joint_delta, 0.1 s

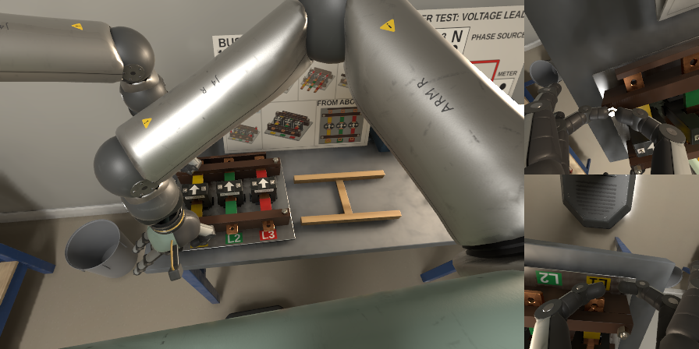R joints 104 -12 -110 106 -63 7 108, 331 122 34, 0 1 -100, -16 99 1, 16, tips 0 -17 129, 23 102 129, 0 16 131, -23 103 129. L joints 110 25 -121 102 -65 13 -132, 522 134 64, -1 0 -100, -46 -89 1, 7, tips 0 14 129, 23 -78 145, 0 -11 131, -23 -78 145. Torso joints 727. Base. Head -9 56. Camera 125 -9 591, 55 -9 -83, -16 -99 0

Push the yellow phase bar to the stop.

R501498503503498501503501t500499500i500500500m500499500r500500500 L500502499505504494492493t500481487i500500500m500531471r500500500 B500500500 E501500
